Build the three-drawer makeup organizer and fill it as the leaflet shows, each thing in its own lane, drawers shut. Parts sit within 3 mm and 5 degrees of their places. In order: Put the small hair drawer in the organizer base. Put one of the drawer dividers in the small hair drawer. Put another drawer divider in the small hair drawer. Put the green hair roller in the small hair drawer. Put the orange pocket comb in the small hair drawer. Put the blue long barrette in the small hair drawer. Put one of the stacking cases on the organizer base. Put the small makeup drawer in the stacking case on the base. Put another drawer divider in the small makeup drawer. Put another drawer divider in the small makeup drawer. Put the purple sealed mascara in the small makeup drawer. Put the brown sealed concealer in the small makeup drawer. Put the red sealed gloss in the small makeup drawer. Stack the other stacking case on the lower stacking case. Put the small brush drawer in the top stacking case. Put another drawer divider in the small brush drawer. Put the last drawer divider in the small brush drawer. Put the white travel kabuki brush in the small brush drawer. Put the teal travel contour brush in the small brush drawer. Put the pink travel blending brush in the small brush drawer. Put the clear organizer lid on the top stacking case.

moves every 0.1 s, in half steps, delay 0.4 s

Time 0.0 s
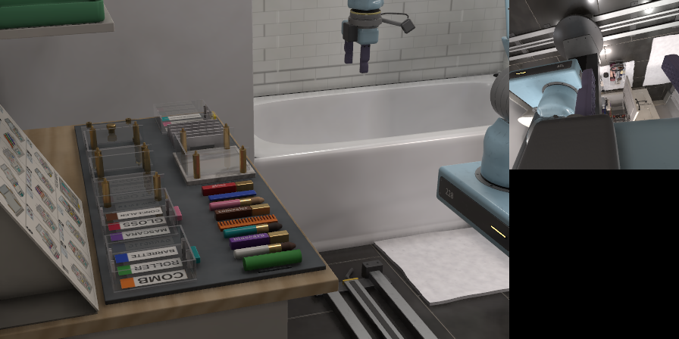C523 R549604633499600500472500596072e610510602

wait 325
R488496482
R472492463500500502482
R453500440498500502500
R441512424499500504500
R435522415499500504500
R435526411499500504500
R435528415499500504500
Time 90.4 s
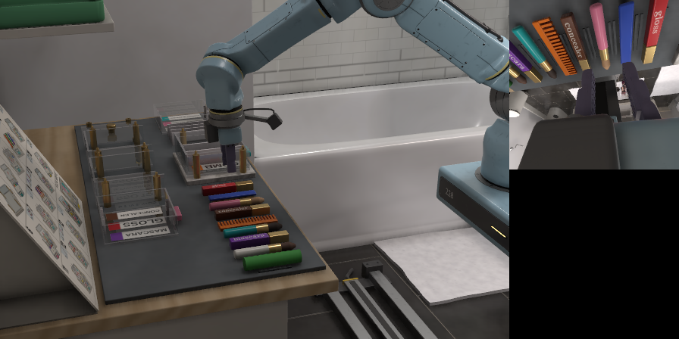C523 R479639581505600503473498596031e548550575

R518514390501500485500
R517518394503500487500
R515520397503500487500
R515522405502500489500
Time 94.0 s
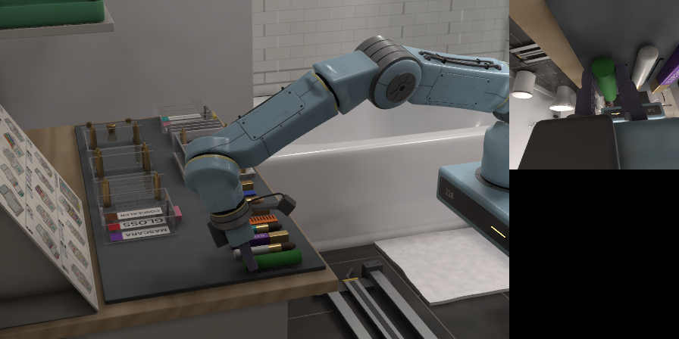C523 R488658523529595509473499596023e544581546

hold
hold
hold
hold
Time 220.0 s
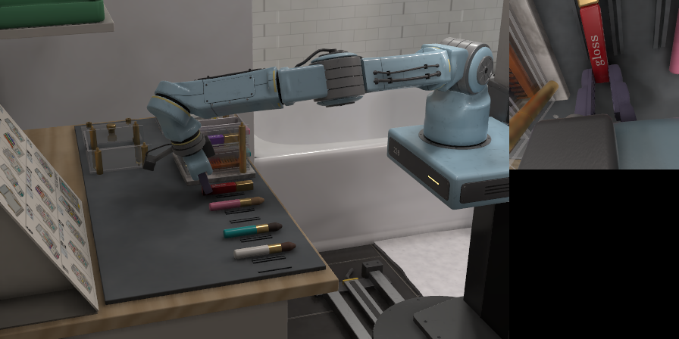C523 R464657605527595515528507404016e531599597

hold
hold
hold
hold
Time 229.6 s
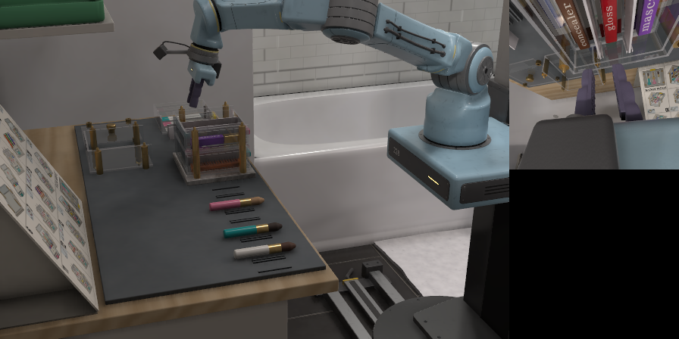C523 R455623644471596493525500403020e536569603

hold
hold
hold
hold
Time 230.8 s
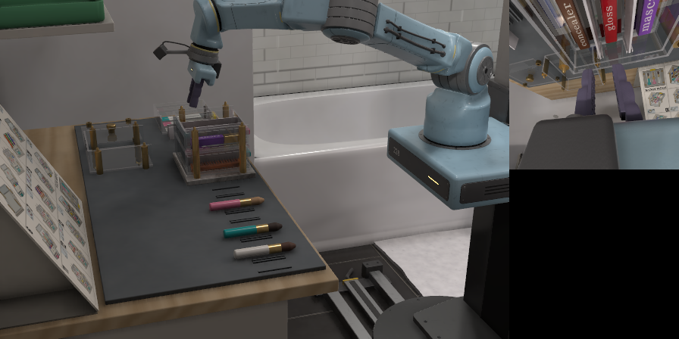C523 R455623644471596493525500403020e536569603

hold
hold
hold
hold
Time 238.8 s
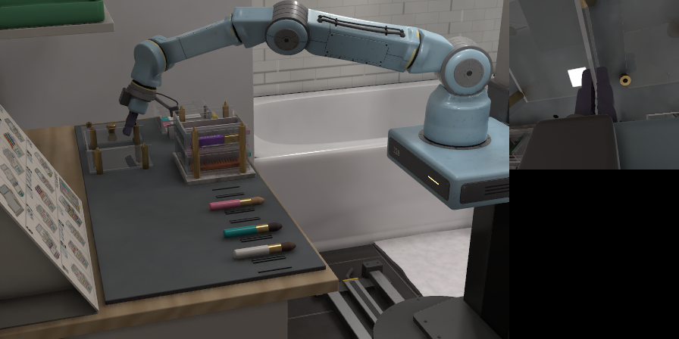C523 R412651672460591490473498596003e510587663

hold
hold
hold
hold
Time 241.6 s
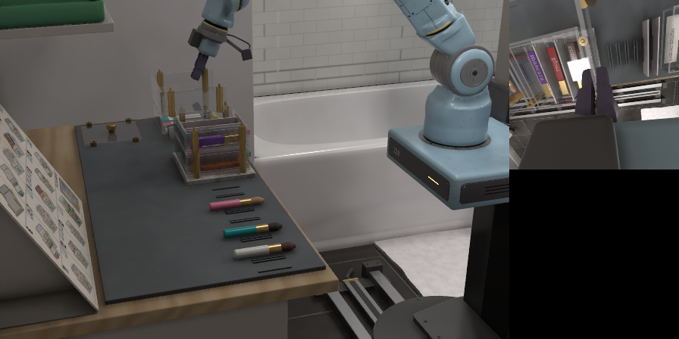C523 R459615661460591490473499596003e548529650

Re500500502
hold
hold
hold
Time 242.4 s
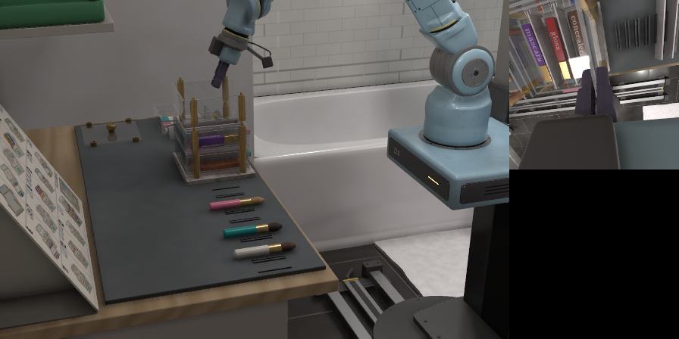C523 R468618659460591490473499596003e553526649

hold
hold
hold
hold
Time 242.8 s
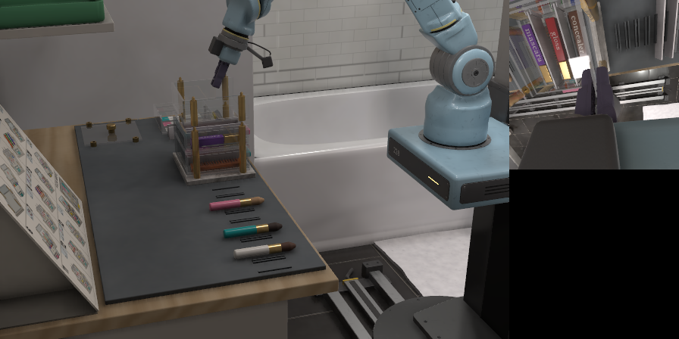C523 R468618659460591490473499596003e553526649

hold
hold
hold
hold
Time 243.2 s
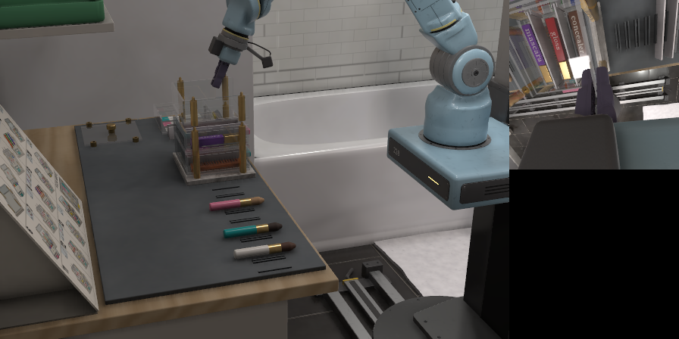C523 R468618659460591490473499596003e553526649

hold
hold
hold
hold
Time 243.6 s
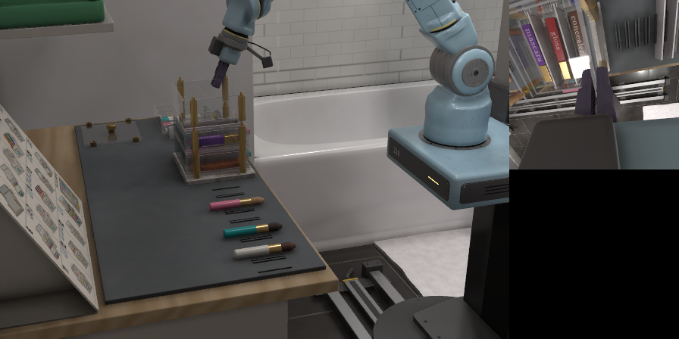C523 R468618659460591490473499596003e553526649

R500504498498500500500
R500508498
R500512498
R500510500498500500500
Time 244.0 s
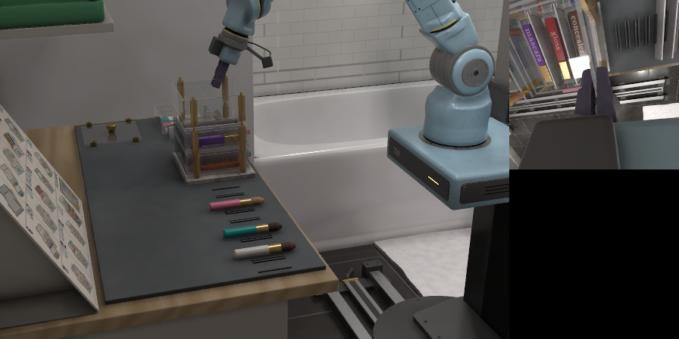C523 R468618659460591490473499596003e553526649

R500510500
R500510500
R500508500
R500504500
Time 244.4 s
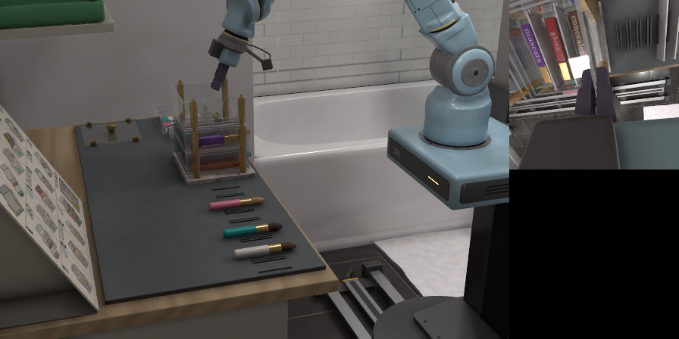C523 R468620659460591490473499596003e552527649

R500500500
hold
hold
hold
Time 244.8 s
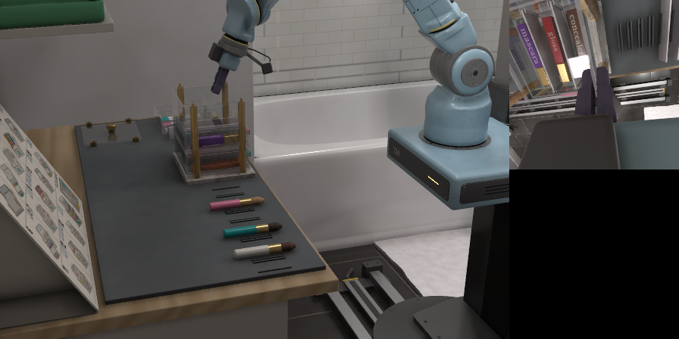C523 R468622659460591490473499596003e551527650

hold
hold
hold
hold
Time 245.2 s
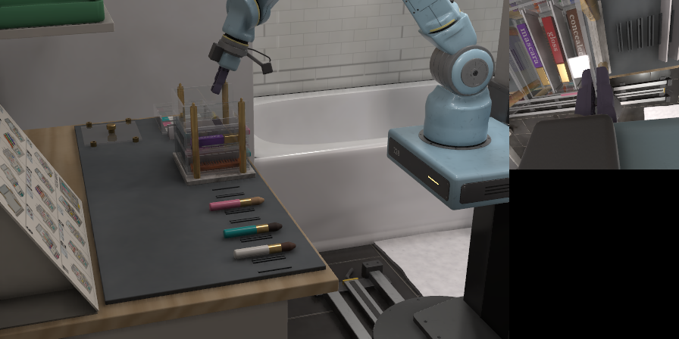C523 R468622659460591489473499596003e551527650

R500500500500500500510
R500500498500500500507
hold
hold
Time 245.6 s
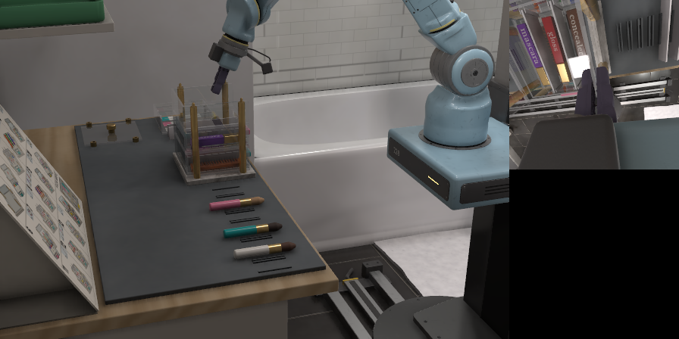C523 R468622659460591489473499596003e551527650

hold
hold
hold
hold
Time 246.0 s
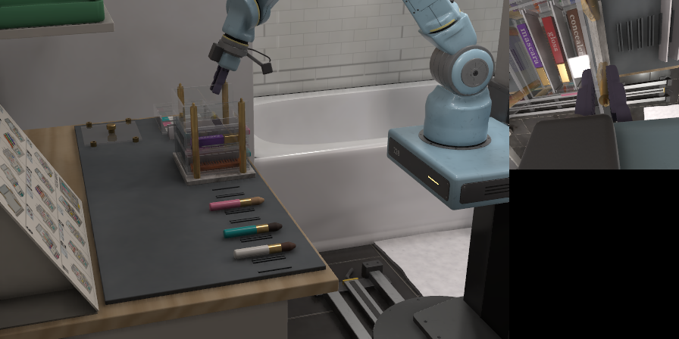C523 R468622658460591490473499596013e551527650

hold
hold
hold
hold
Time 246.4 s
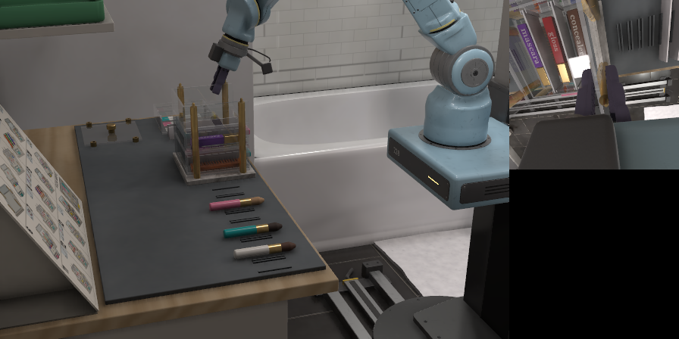C523 R468622658460591489473499596013e551527650

hold
hold
hold
hold
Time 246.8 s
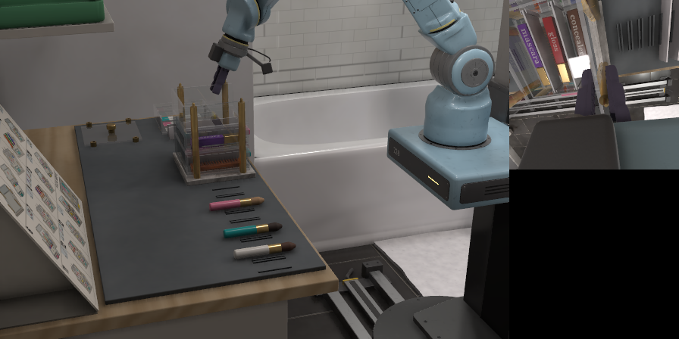C523 R468622658460591489473499596013e551527650

hold
hold
hold
hold
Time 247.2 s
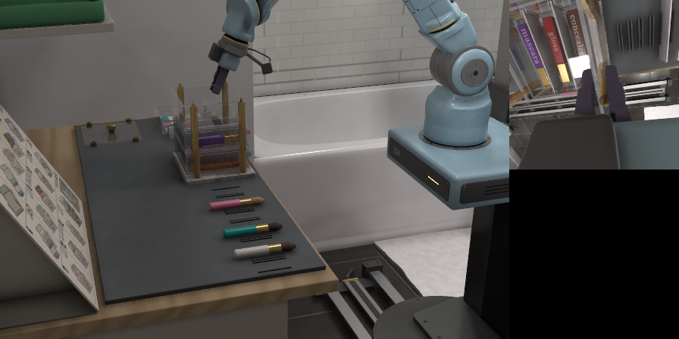C523 R468622658460591489473499596013e551527650

hold
hold
hold
R502480500
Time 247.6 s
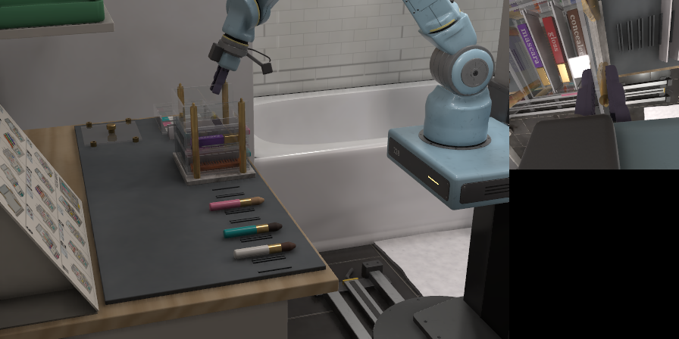C523 R468622658460591489473499596013e551527650

R502458498
R500444502
R499446513502500498540
R498470537501500494540
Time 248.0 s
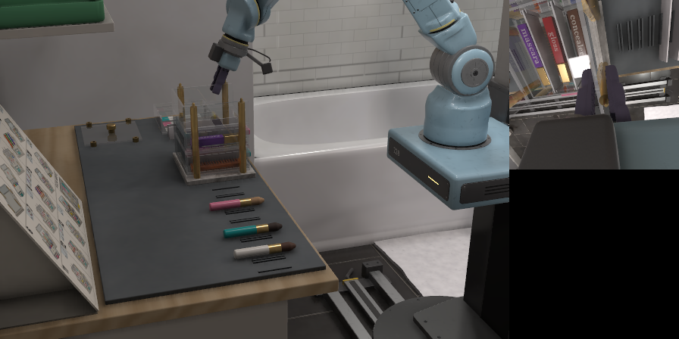C523 R468622658460591489473499596013e551527650

R497500564502500491538
R495528587502500491500
R497544593502500489500
R497554595504500489500
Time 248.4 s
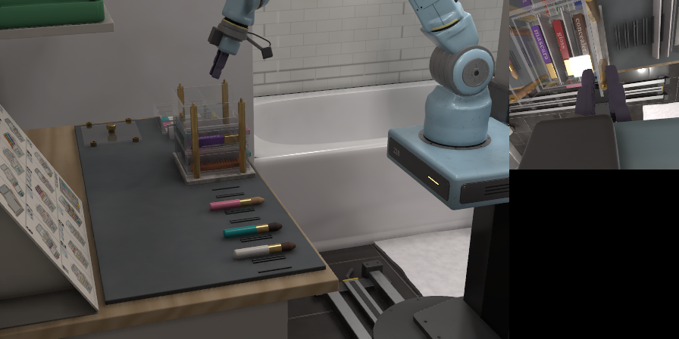C523 R468611659461591490473499596015e556524649

R496560591504500489500
R497560586502500489500
R497562586502500491500e451544541
R497566586504500491500
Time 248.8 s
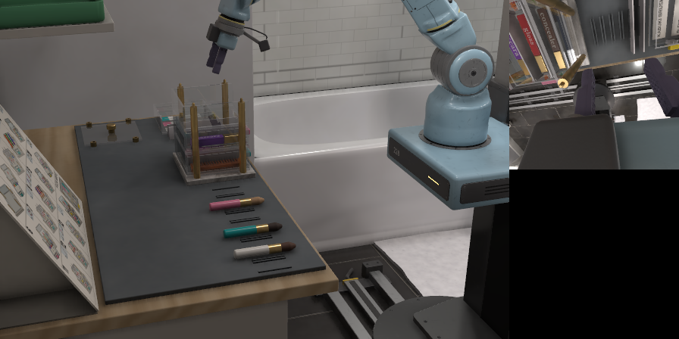C523 R467615676467594491473500596053e550528656

R498566580504500491500
R498570578502500491500
R498568568501500494500
R499554545501500496500
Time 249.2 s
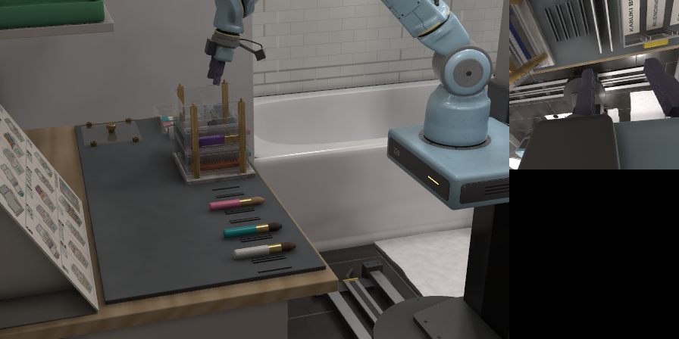C523 R467629695475597494473499596053e539536666

R501538524
R500520510
hold
hold
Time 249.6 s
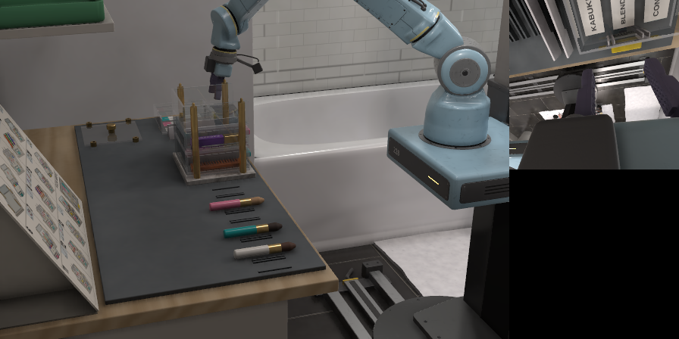C523 R466643712481598495473499596053e530548676

hold
R500500498502500498500
hold
R500500500500500500500
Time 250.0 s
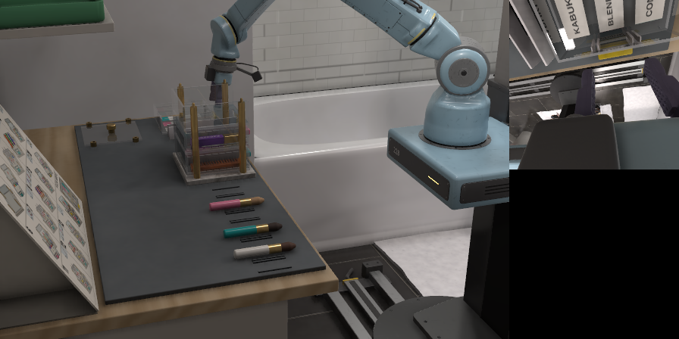C523 R466649715482598496473499596053e528552679

hold
R500500500
hold
hold
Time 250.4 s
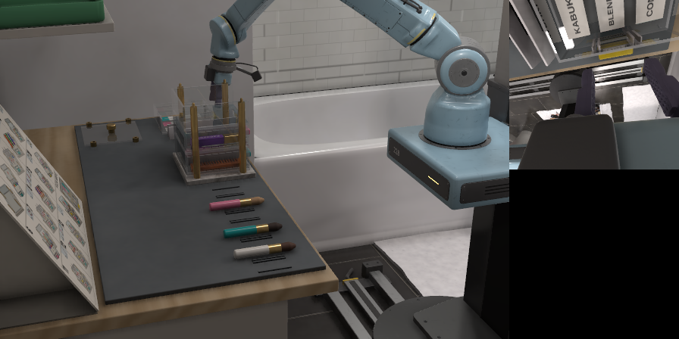C523 R466649715483599497472499596053e527552678

hold
hold
hold
hold
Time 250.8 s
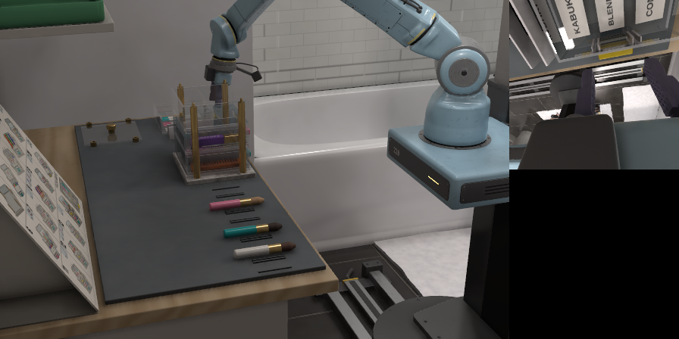C523 R466649715483598496473499596053e527552678

hold
hold
hold
hold
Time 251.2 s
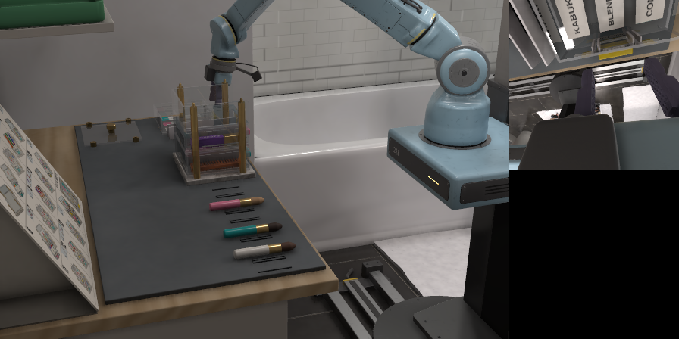C523 R466649715483598496473499596053e527552678

hold
hold
hold
R494514499
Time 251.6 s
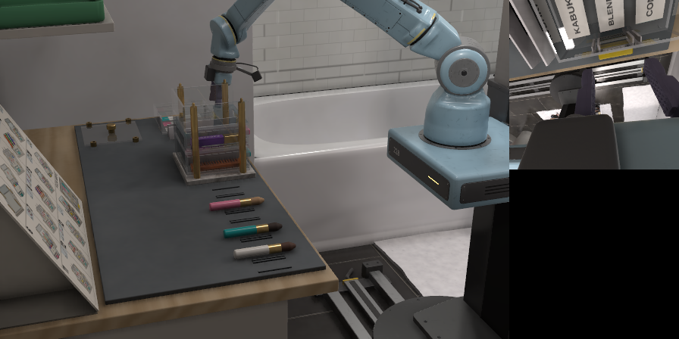C523 R466649715483598496473499596053e527552678

R489530498
R492542500
R494540501
R497530505
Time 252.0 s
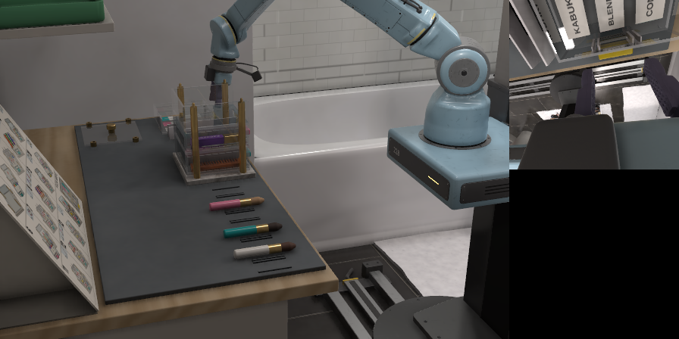C523 R466649715483598496473499596053e527552678

R497520507
R499508506
hold
hold
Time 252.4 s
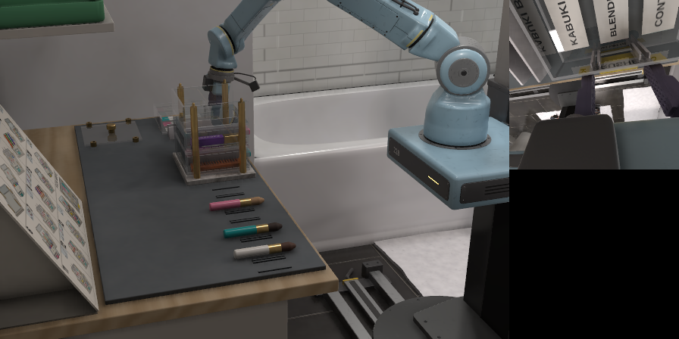C523 R464656715483598496472499596053e524557679

R500500498500500500460
R500500498500500500460
R500500500500500500460
R500500500500500500460
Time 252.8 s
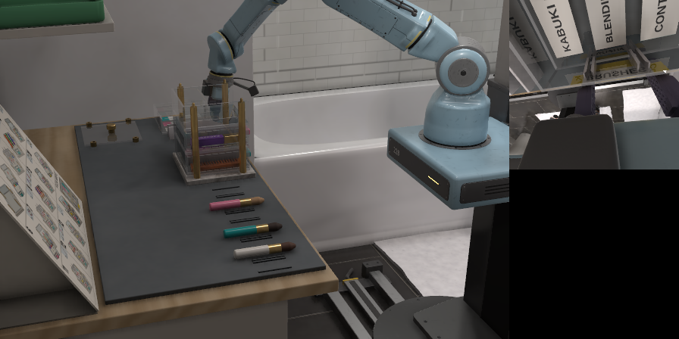C523 R464659716483598496472499596053e523559681

R500500500500500500490
R500500500500500500490
R500500500500500500490
hold
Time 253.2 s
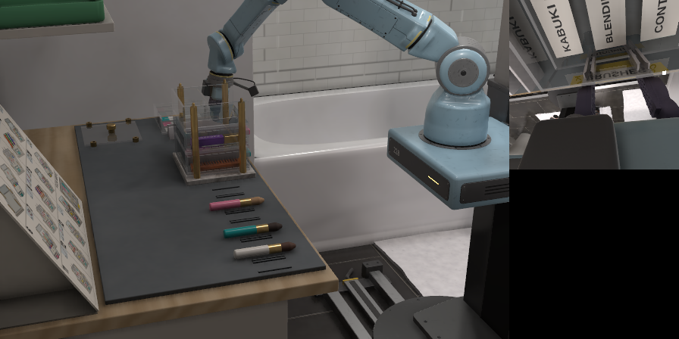C523 R464659716483598496473499596043e523559681

hold
hold
hold
hold
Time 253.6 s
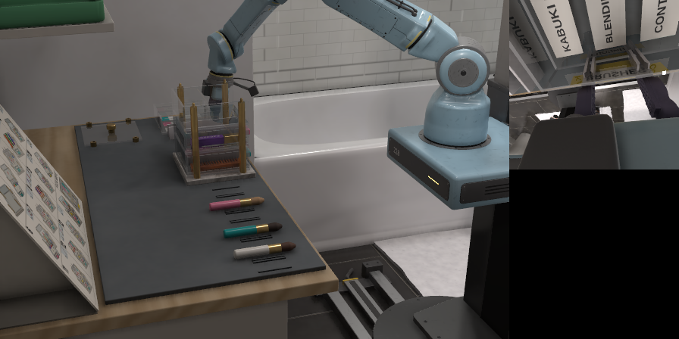C523 R464659716483598496472499596043e523559681

hold
hold
hold
hold
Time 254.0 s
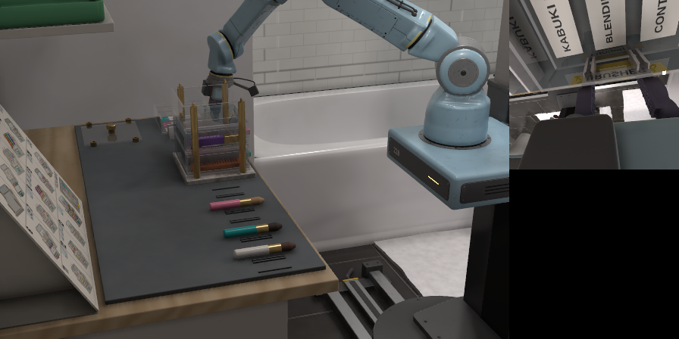C523 R464659716483598496472499596043e523559681

hold
hold
hold
hold
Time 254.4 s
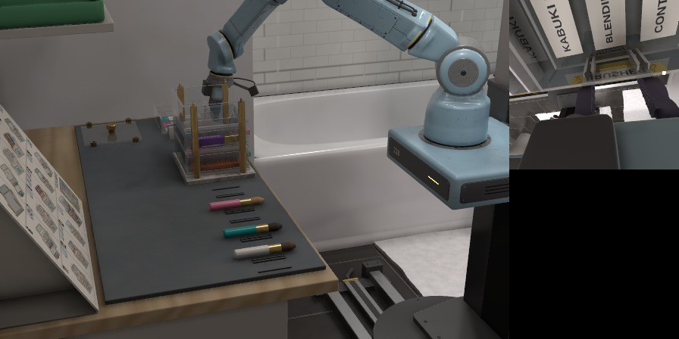C523 R464659716483598496472499596043e523559681

R500480500
R502456500
R509426492
R517410482e534442466
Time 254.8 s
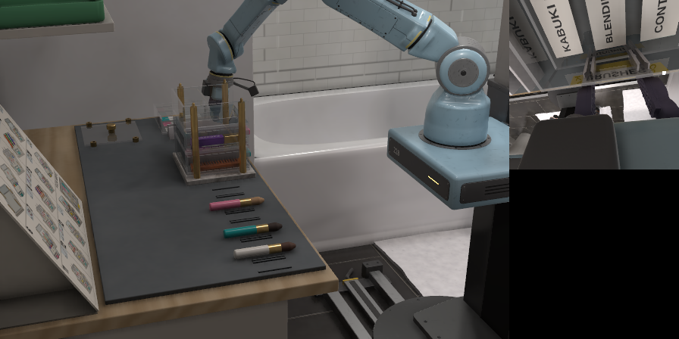C523 R464659716483598496472499596043e523559681

R526406468e542434459
R536412456
R545418450
R549424443
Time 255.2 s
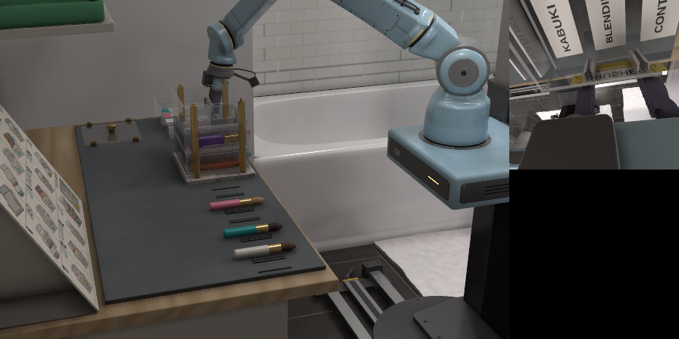C523 R465650715483599496473499596043e527553679

R553432438502500500500
R554436438
R558440433
R560444433
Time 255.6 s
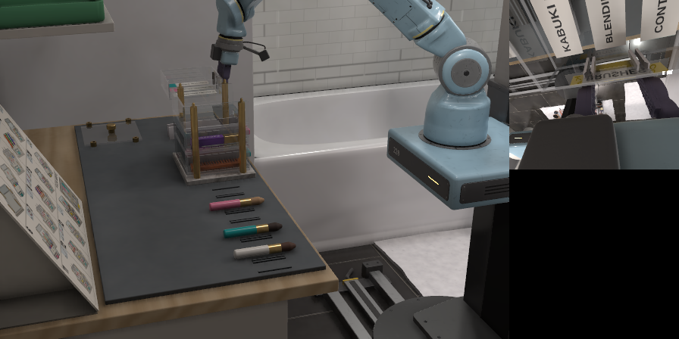C523 R472631707483598496473499596043e537538670

R561450428
R563454428
R564458425
R566462423
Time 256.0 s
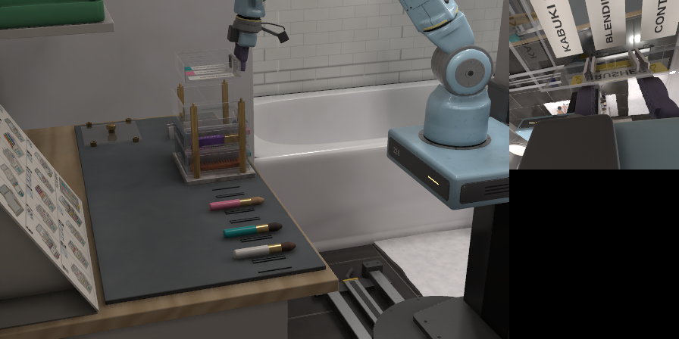C523 R484617693483598497473498596043e553525660

R567472421
R569482420
R569496420
R566512425
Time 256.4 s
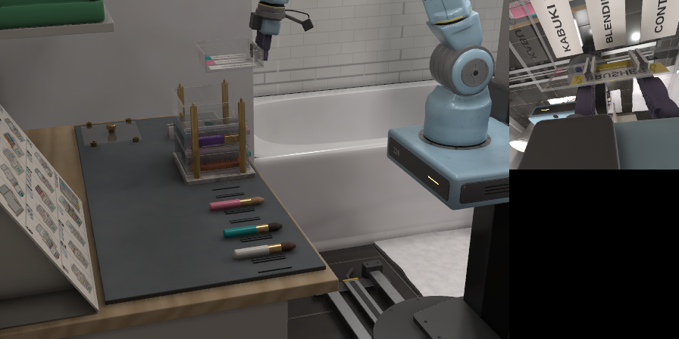C523 R498607678483598496473499596043e572516655

R551538440
R536562458
R519582476
R507586493
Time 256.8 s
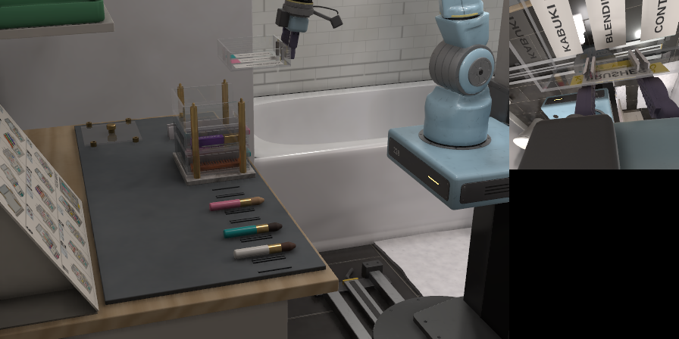C523 R513604661483598496474499596043e590510656

R500570502
R500548502
R500522502
hold
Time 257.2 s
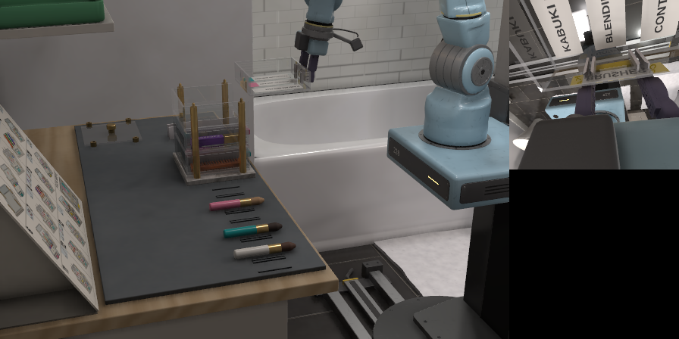C523 R521616650483598496473499596043e589511653

R500498500
hold
hold
hold
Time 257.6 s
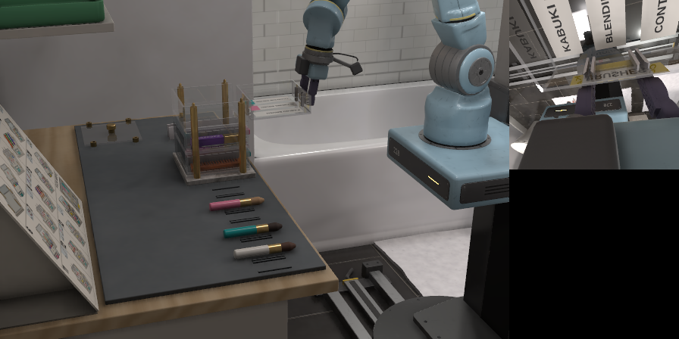C523 R521628651483598496473499596043e579513649

hold
R500498500
hold
hold
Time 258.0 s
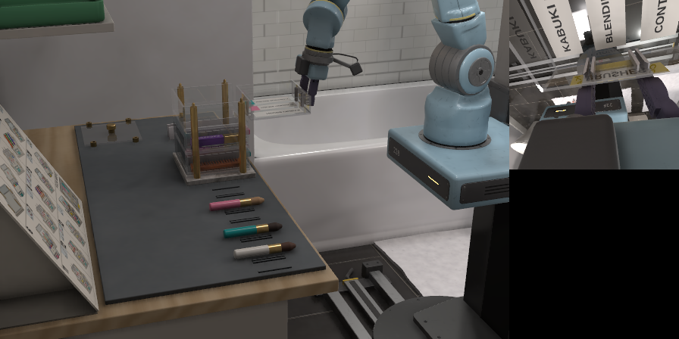C523 R521628651483598496473499596043e579513649

hold
hold
hold
hold
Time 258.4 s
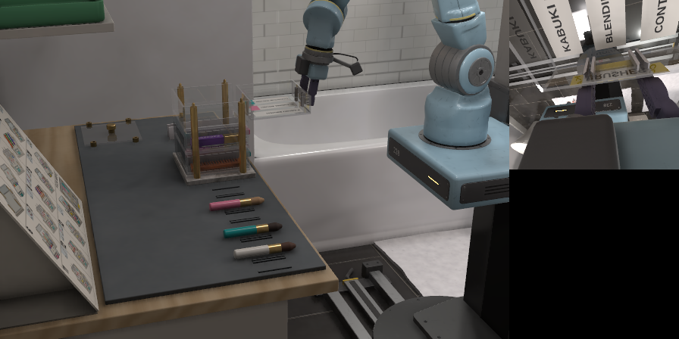C523 R521628651483598496473499596043e579513649

hold
hold
hold
hold
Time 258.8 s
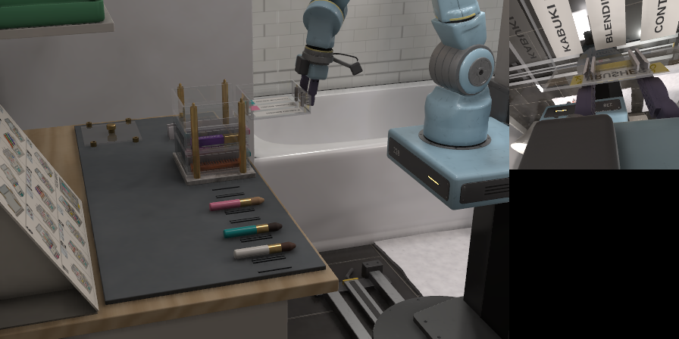C523 R521628651483598496473499596043e579513649

hold
hold
hold
hold
